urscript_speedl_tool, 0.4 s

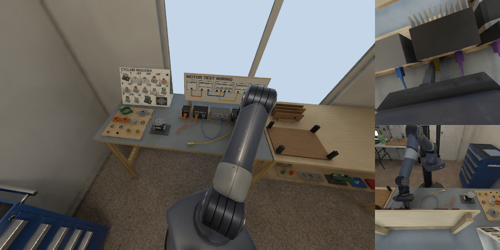R 360 706 696, 5 90 42, 99 0 -12, 14. Base. Camera 762, 0 74 67, 100 0 0

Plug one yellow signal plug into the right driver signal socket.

speedl(in_tool([0.015, 0.001, 0.006, 0.01, 0.00, 0.01]), a=5)
rq_move(255)
set_base([0.000, 0.000, 0.000])
